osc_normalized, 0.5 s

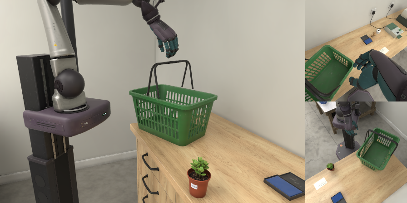R 392 236 472, -18 48 -86, 95 -12 -27, 30, tips 15 25 124, 21 69 125, 4 70 125, -12 71 122, -27 73 109. Camera 713 -664 527, -38 88 -28, 92 40 0

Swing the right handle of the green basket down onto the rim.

[-0.431, 0.095, -0.383, -0.218, -0.140, -0.188, 0.34, 0.000, 0.000, 0.000, 0.000, 0.000, 0.000, 0.000, 0.000, 0.000, 0.000, 0.000, 0.000, 0.000, 0.000, 0.000]
